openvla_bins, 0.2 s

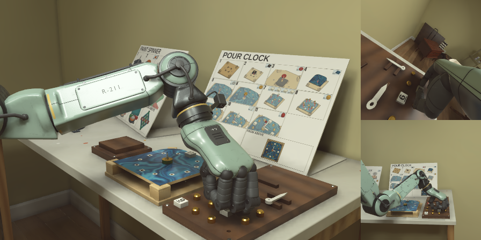R 84 162 671, 0 97 25, 59 20 -78, 6, tips 23 37 128, 24 71 131, 8 53 85, -13 48 75. Camera 1164, 0 -97 -24

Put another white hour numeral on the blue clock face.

126 121 129 128 128 128 0 128 130 128 129 127 128 128 128 127 128 128 126
